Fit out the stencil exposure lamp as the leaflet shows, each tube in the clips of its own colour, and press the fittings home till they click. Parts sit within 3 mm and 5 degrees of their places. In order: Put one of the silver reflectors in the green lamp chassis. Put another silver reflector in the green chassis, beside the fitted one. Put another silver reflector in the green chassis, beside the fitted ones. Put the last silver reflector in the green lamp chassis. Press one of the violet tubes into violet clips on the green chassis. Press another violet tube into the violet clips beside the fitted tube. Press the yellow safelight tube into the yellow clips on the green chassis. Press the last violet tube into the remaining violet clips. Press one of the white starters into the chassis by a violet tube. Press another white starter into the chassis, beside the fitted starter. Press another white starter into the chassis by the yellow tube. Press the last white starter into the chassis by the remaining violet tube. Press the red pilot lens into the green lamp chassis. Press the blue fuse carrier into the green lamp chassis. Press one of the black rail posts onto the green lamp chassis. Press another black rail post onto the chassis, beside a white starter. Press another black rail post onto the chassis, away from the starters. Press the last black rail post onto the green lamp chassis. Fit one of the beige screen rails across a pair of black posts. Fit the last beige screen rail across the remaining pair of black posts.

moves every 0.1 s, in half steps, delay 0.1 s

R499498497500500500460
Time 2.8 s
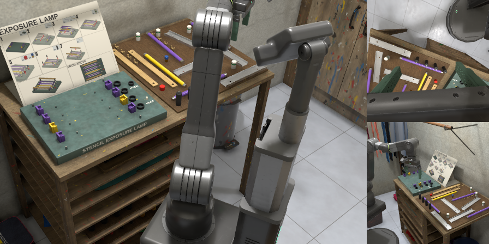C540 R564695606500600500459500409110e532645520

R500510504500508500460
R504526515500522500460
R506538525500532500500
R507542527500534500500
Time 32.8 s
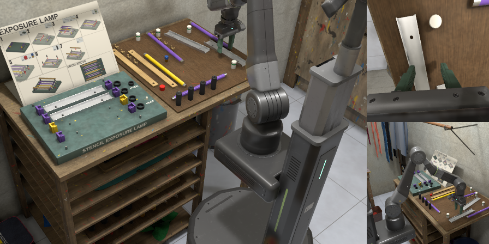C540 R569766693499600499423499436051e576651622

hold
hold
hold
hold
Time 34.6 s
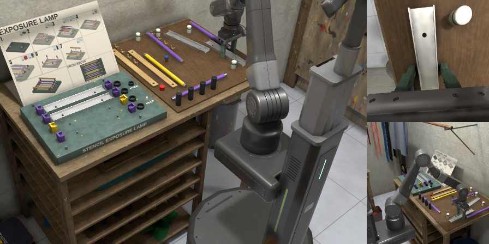C540 R570775695500600500425500434051e574654627

R499498498500500500460
R501498497500500500460
hold
R501498497500500500490
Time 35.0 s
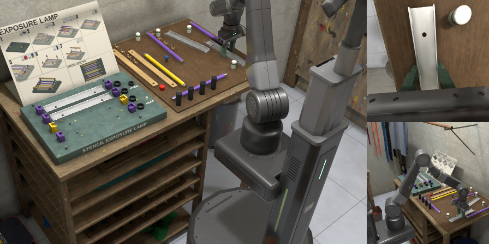C540 R570775695500600500425500434037e574654627

R501498497500500500490
R501498497500500500490
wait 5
R498472497
R492444491500498500500
R475424474500488500500
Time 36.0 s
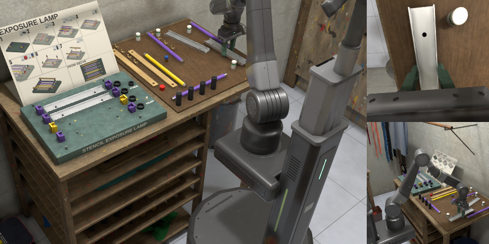C540 R568767694500600500426500433037e574652623

R455424455500480500500
R438438441500476500500
R428456433500474500500
R423472429500474500500
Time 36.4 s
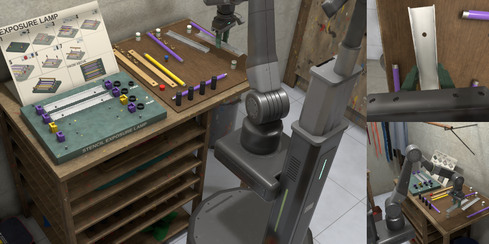C540 R554755681500600500440501420037e573645609

R422482425500474500500
R421490423498474501500
R422494425498474501500
R421498426498474501500
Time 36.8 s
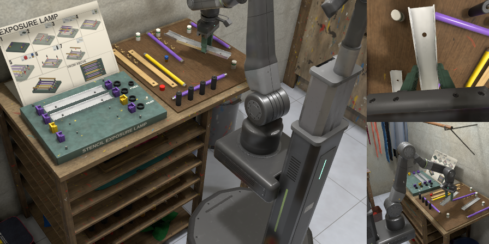C540 R539753667501600500454500411037e570642598

R419498424499476503500
R419500424501476502500
R421498426500474500500
R421500426498474501500
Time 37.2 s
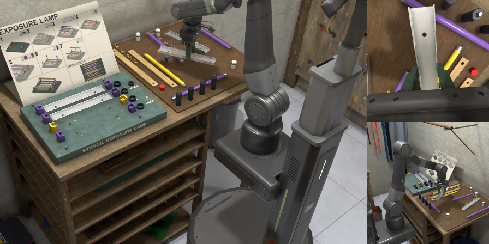C540 R522753651501600501472501404037e567641590

R421500426498474501500
R421500426498474501500
R421500426498474501500
R421500426498476501500
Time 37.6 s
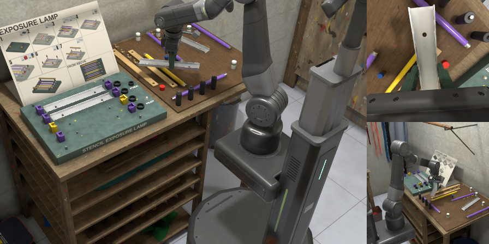C540 R504753635501600500491500400037e561641585

R419500427499476503500
R421500426499474503500
R421500426500474500500
R422500427500474500500
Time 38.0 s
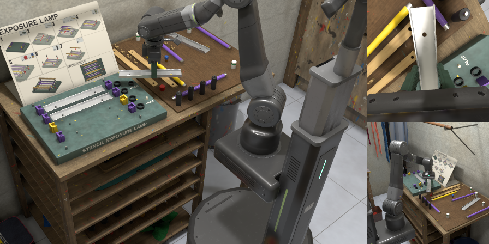C540 R487753618501600501511501401037e554643581

R419500427498474501500
R421498426498476501500
R422500427498476501500
R422500427498474501500
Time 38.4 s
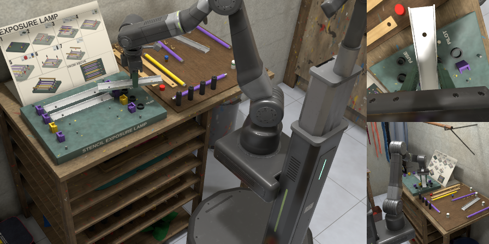C540 R467754600501600500532500405037e543647576

R422502427498474501500
R422506427501474502500
R423510426501474502500
R424518428498476501500
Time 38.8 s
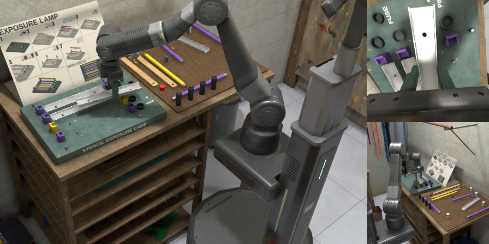C540 R451755586501600501548501412037e532654569

R432528435498476501500
R449538453498482501500
R471542471498490501500
R490528490
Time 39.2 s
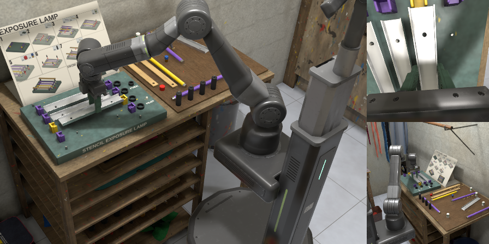C540 R439763575501600500559500419037e521662564

hold
hold
hold
R502498499
hold
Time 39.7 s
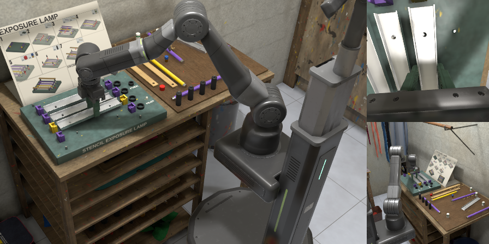C540 R439764575500600500559500419037e520662564

R503498501
R504498502
hold
hold
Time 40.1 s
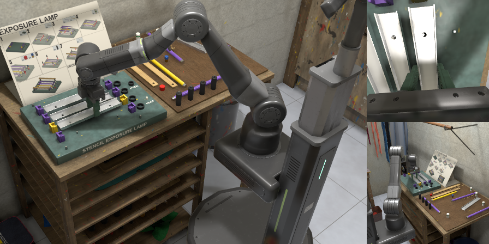C540 R439764575500600500559500419037e520662564

hold
R503500501
R501502502501498502500
R501508502
R502512499
R502512499
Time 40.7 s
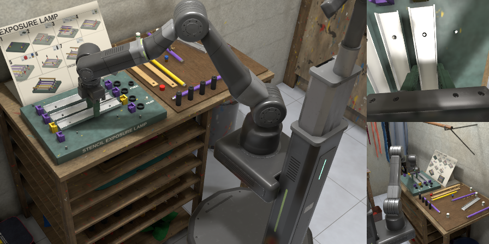C540 R439766575500600500560500420037e520663564

R503510501
hold
hold
R503490501
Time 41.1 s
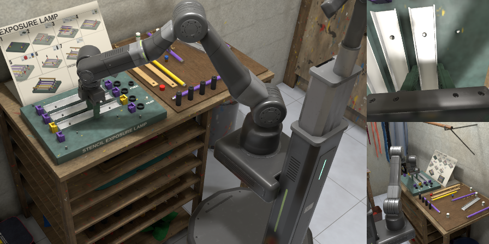C540 R439767575499600500560500420037e520663564

R503478501
R503478501
hold
hold
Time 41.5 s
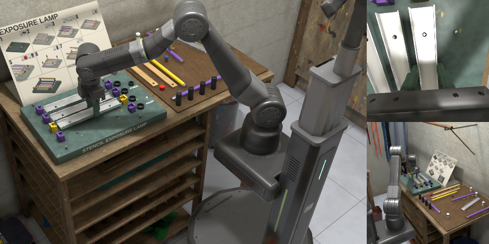C540 R439764575500600500560500420037e521662564

R502498499
hold
R502500499
R500502500499500498500
R500502500
R501502502
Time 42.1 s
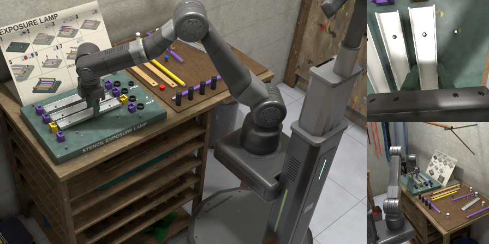C540 R439765575501600500560499420037e520663564

hold
hold
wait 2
R502502499
R502506499
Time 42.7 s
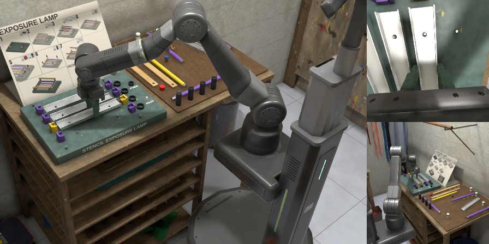C540 R439765576501600500560499420037e520663565

R503506501
R503504501
R503504501
R503506501
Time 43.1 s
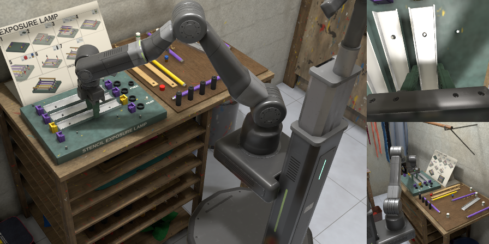C540 R439767575500600500560500420037e519663565

R503506501502500499500
hold
hold
hold
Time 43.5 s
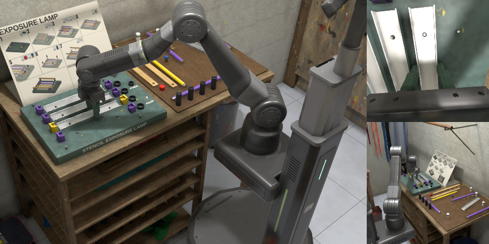C540 R439767576500600500560500420037e519663564

hold
R503506498
R502506499
R501504502
hold
R501506502
R504506502
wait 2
R506504501
R507504500
R506506498
hold
R505506497
R502506496
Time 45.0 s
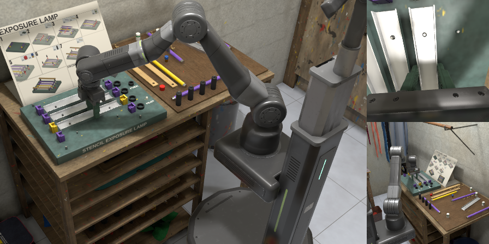C540 R439767576500600500560500420037e519663564

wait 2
R499504496
R498506497
R497506499
R498506501
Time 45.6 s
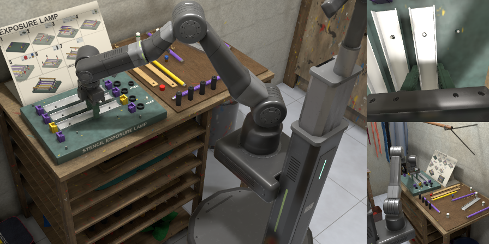C540 R439767575500600500560500420037e519664564

R498504501
R497504502
R496504505
R499506506
R502506506
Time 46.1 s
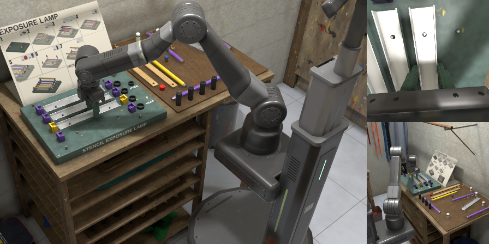C540 R439767576501600500560500420037e519664564

R502504506
R503504508
R506506508
R507506507
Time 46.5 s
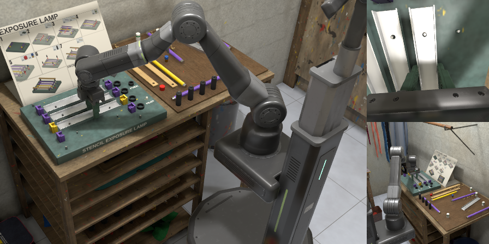C540 R439767576501600500560500420037e519664565

R509504506
R508506504
R509506503
R510506500
hold
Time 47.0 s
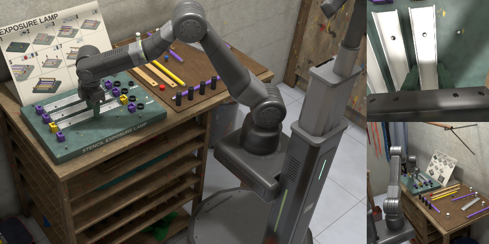C540 R439767576500600500560500420037e520663565

R508506497
R505506497
R502506496501502497500
R501506497
R499506498
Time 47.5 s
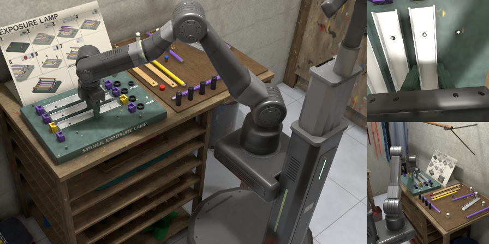C540 R439767576500600500560500420037e519664564

R499506498500500500500
R500506500500496500500
hold
R499506498
R499504496
R497504495
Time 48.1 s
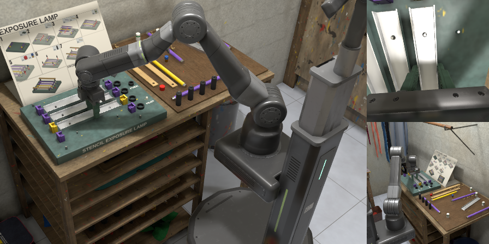C540 R439767576501600500560500420037e519664564

R498506497
R496504498
R495504496
R492506496
R493506497
R497506499
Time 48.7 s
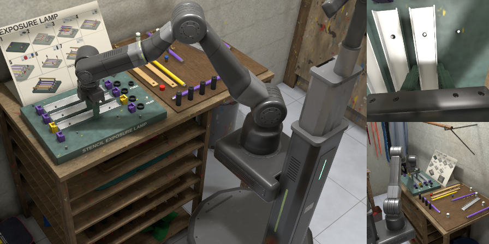C540 R439767575501600501560500420037e518664564

R500506500
R501506502500500500500
hold
R498504501
R496502501
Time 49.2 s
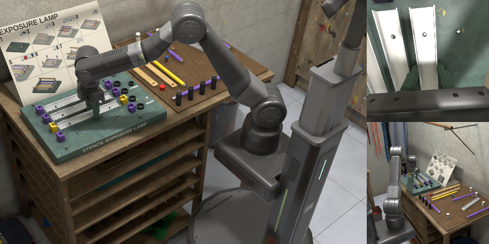C540 R439767575501600501560500420037e519664564

R492500503
R491502504
hold
R493504504
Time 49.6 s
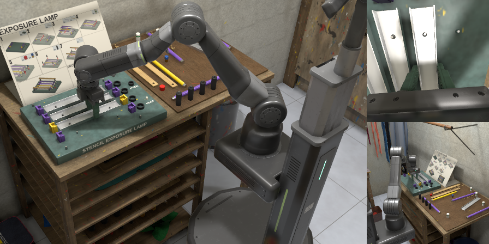C540 R439767576502600500560499420037e518665564

R499504503
R504506502
R508504502501502502500
R510506500
R509506499500502500500
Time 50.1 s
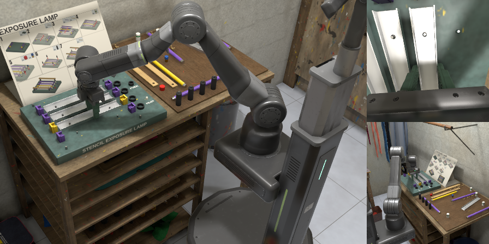C540 R439767576501600501560500420037e519664564

hold
R504504499
R503506501499498498500
hold
R506506501
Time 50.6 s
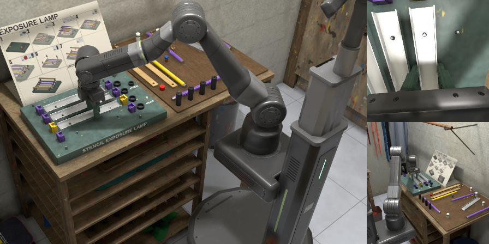C540 R439767576501600501560500420037e519664564

R505504504
R503506505
R504506507
R507506507
R507506510
R509506513
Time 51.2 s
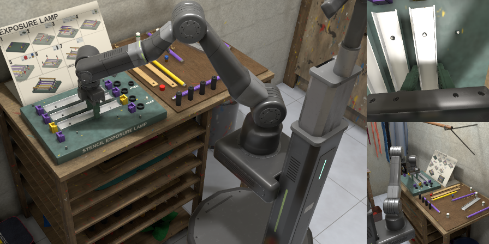C540 R439767576501600500560500420037e519664565

R508506512
R504506507502500499500
R502506503502502499500
R502508503
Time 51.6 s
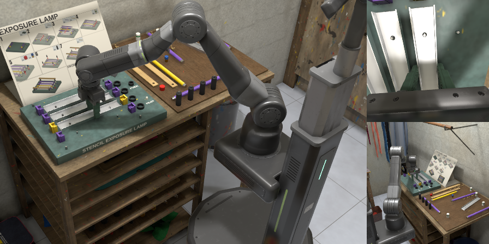C540 R439767576500600500560500420037e519664565

R502508503500502500500
R501506502500500500500
R502502499500498500500
R501502497500496500500
hold
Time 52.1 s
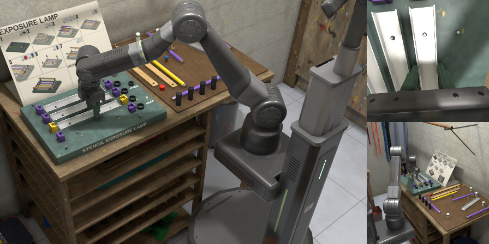C540 R439767576500600500560500420037e519664565

R499504491
R498504489
R497504492
R498504494
